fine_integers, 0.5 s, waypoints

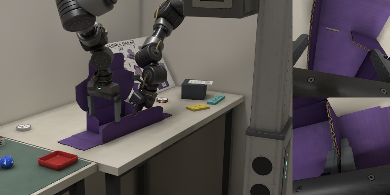R 442 -136 18, 47 -11 -88, -22 -97 0, 3. L 451 85 82, 3 -8 -100, 98 -18 4, 110. Base. Camera -333 1409 540, 41 -88 -25, -91 -42 0
44174,-13616,1801,29705,-3351,7648,255,45135,8506,8175,23521,19603,-468,11000,0,0,0

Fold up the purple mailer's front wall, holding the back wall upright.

44194,-13621,307,29814,-3184,7439,0,45511,8465,7038,23578,19647,-568,10990,7,0,-2
